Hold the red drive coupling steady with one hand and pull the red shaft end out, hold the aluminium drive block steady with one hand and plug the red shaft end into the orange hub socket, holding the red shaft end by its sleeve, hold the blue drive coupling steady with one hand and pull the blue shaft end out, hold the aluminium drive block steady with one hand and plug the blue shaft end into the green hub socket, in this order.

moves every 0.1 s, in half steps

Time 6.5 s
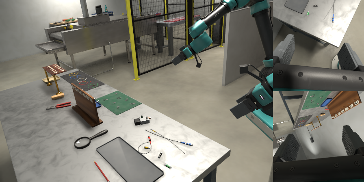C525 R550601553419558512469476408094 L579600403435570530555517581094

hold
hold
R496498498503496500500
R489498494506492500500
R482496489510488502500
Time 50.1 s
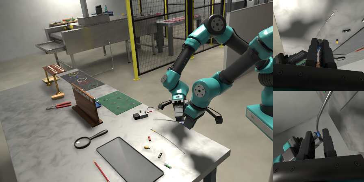C525 R539639454483533407521593530020 L546641442469594514432488428009

R497504473496498498500
R497506473
R497506476
R497506481
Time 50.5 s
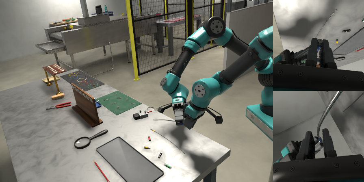C525 R538640449484532406521594528020 L546641442469594514432488428009

R498504489
R499502496
hold
R500500500500500500480
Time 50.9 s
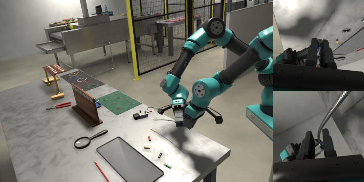C525 R538640447484532406521594528020 L546641442469594514432488428009

hold
hold
hold
hold
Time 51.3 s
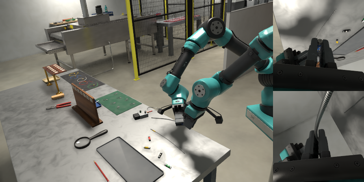C525 R538640447484532406521594528005 L546641442469594514432488428009

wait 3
R499500501
R497500503
R494500505
R493500507
R490500509
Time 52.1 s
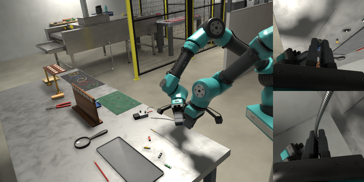C525 R537640448484532406521594528005 L546641442468594514432488428009

R487498512
R485498513
R485498513
R490500509
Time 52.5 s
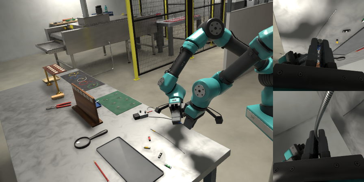C525 R534640451484532406521594528005 L546641442469594514432488428009

R494500505
R497500503
hold
hold
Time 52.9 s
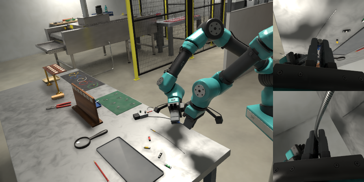C525 R533640451484532406521594528005 L546641442469594514432488428009

R494500511501496507500 L500514500501496499500
R485500525502490517500 L501532501503490494500
R470498544506480533500 L503558503506480489500
R460496560508474544500 L503576503508474488500
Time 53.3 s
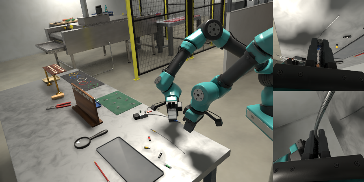C525 R530640457487532406506595531005 L547648442472595514437492422009

R453498570509470551500 L501580504508476488500
R451498574509468554500 L501570504508480490500
R450498576509468554500 L501556501503488494500
R451498574509468554500 L500540500501494499500
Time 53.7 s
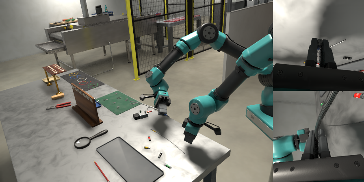C525 R519639473497535406461586533005 L547664442477596514449500414009

R450498576510468556500 L500524500
R450500576510468556500 L500514500500500500500
R448500577510468556500 L500508500
R449498574509468554500
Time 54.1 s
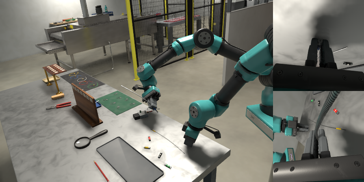C525 R509639490503542409423559524005 L547667443477596514450500413009

R449498574507468556500
R449500574507468556500
R450500576509470554500
R455500566509472549500
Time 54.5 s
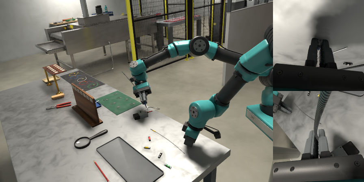C525 R498639506506550413402521505005 L547668443476596514450500413009

R464498549507478537500
R479500530503486524500 L500500500500500500510
R490500512
R496500504
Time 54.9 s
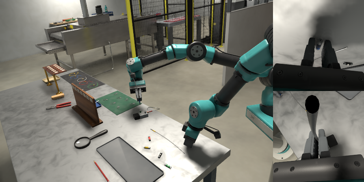C525 R492639514505554416400501494005 L547667443476596514450500413019

R500500500500500500500
hold
hold
hold
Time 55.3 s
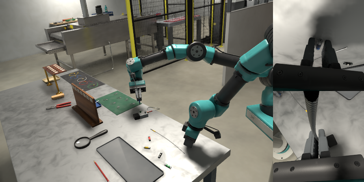C525 R492639514505554416400501494005 L547667443476596514450500413019

hold
L504492499
L506482497501500499540
L506468497501498499540
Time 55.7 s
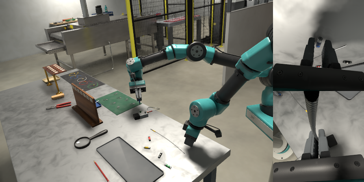C525 R492639514505554416400501494005 L548665442477596514450501413024

L501462501503492494540
L494468511509484489540
L483482523512476484540
L473492533518466478540
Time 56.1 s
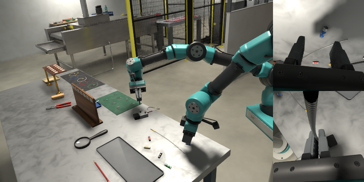C525 R492639514505554416400501494005 L546659445483597518464511407060

L467498544523458471539
L462498548525454469500
L459498551525452469500
L457498548525452469500
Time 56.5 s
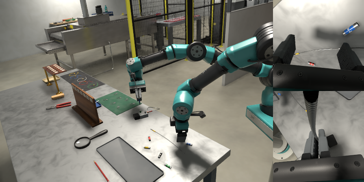C525 R492639514505554416400501494005 L538659454495595531497531405091

L457498548525452469500
L457496548527452470500
L458496549527452470500
L455496549528452469500
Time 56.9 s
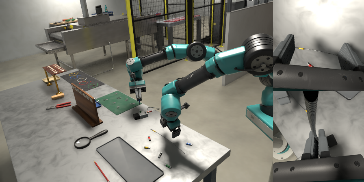C525 R492639514505554416400501494005 L528658466502586550544544422094

L455496549527452467500
L455496549525452469500
L454496550527450470500
L452496549527450470500
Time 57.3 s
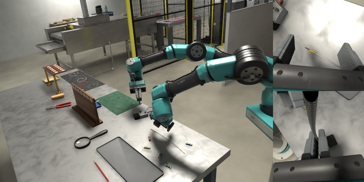C525 R492639514505554416400501494005 L519657476501576565575543449094

L453496546527450470500
L453496546527450470500
L453496546527452470500
L453496546527452470500
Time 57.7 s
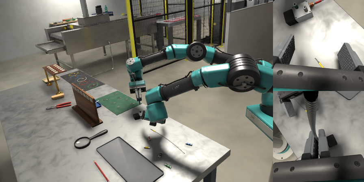C525 R492639514505554416400501494005 L507656488489561578596526493094

L451496545525452469500
L454498545523454471500
L457502545521458475500
L464508544516468482500
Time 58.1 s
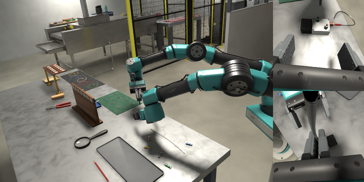C525 R492639514505554416400501494005 L498656497474552582596504528094

L473516541510482491500
L483514532504492496500
L490514522
L495508510
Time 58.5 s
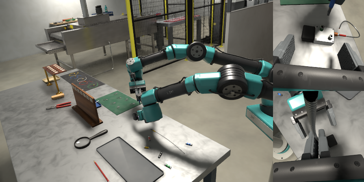C525 R492639514505554416400501494005 L495659504472550582594500533094

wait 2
L500500500
hold
R500504500 L498504507
R499510499 L497508514500498500500
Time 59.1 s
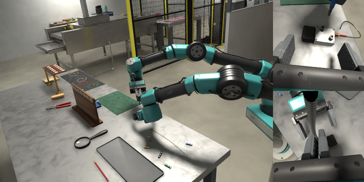C525 R492639514505554416400501494005 L494659504471550582594500533094

R500518500 L493514522
R500524500500498500500 L490518531500498500500
R500528500 L490520531500498500500
R500528500500498500500 L492514524500498500460
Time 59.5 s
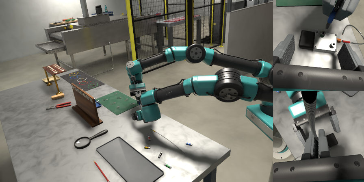C525 R492644514506554416400501493005 L492663510470550581594500534094

R501520501 L495510515500500500460
R500514500 L497504508500500500460
L499504501500500500490
R500504500 L500504500500500500490
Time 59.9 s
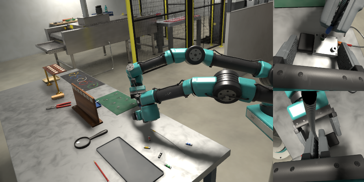C525 R492647514507554416400501493005 L492664512470550581594500534084

L500504500500500500490
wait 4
R499500501
R498502504
R497504506500502500500
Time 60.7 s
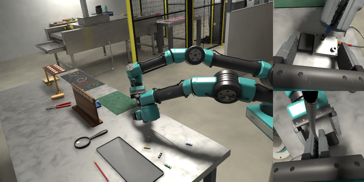C525 R492647514507554416400501493005 L492664512470550581594500534084

R495504507
R497504506501502499500
hold
hold
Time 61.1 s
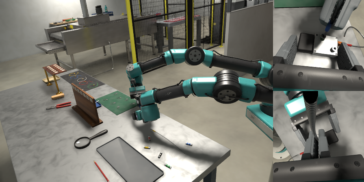C525 R492648515506554416400502494005 L492664512470550581594500534084

R500500500
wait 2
R499502499
R499506499500502500500
R499508499
R500506500
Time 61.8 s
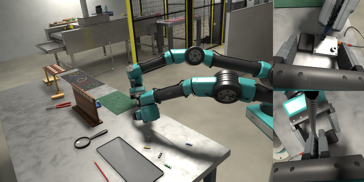C525 R492649515505554416400502495005 L492664512470550581594500534084

R500506500501504499500
R500508500501508499500
hold
R500504500500496500500
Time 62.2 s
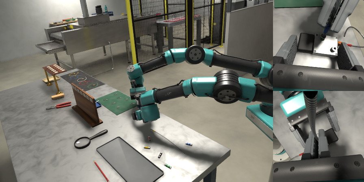C525 R491650515502555416400502499005 L492664512470550581594500534084

R500502500500490500500
R500504500500488500500
hold
R499504499500502500500
